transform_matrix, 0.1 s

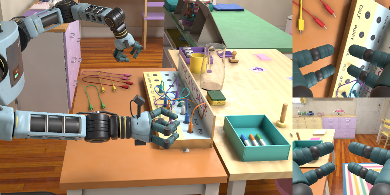R 642 -458 226, 100 0 0, 0 -100 1, 19, tips 19 -18 109, 19 18 109, -19 18 109, -19 -18 109. L 551 271 162, 32 26 -91, 90 23 38, 19, tips 19 18 109, 19 -17 109, -19 -18 109, -19 18 109. Base. Camera 461 -1283 696, 10 90 -42, 100 -9 2
right matrix: -0.002 -0.003 1.000 0.642 0.005 -1.000 -0.003 -0.458 1.000 0.005 0.002 0.226; gripper: 0.019; thumb: 0.019 -0.018 0.109; index: 0.019 0.018 0.109; middle: -0.019 0.018 0.109; ring: -0.019 -0.018 0.109
left matrix: -0.308 0.897 0.318 0.551 0.937 0.228 0.264 0.271 0.164 0.379 -0.911 0.162; gripper: 0.019; thumb: 0.019 0.018 0.109; index: 0.019 -0.017 0.109; middle: -0.019 -0.018 0.109; ring: -0.019 0.018 0.109
base: 0.000 0.000 0.000

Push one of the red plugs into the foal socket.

right thumb: 0.019 -0.018 0.110; index: 0.019 0.017 0.109; ring: -0.019 -0.019 0.109
left matrix: -0.548 0.817 0.177 0.527 0.832 0.512 0.213 0.303 0.083 0.264 -0.961 0.161; index: 0.019 -0.018 0.109
